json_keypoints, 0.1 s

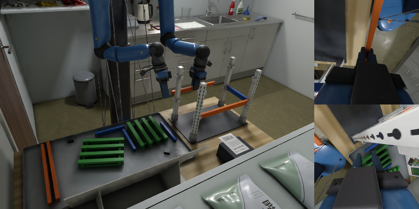R 451 -123 165, 41 -5 -91, 75 -55 37, 31. L 443 139 111, -8 2 -100, -96 28 8, 12. Base. Camera 1064 -825 730, -57 60 -56, 70 71 5
{"right": {"points": [401.4, -117.1, 273.8, 431.9, -108.6, 155.3, 470.4, -136.6, 174.2]}, "left": {"points": [451.7, 136.8, 230.2, 427.5, 143.7, 111.8, 457.7, 135.0, 109.4]}, "base": [0.0, 0.0, 0.000]}

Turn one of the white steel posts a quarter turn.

{"right": {"points": [391.1, -100.4, 284.9, 431.0, -89.8, 169.4, 458.7, -129.3, 186.7]}, "left": {"points": [451.7, 136.8, 230.6, 432.8, 142.1, 111.8, 452.4, 136.4, 110.2]}, "base": [0.0, 0.1, 0.000]}
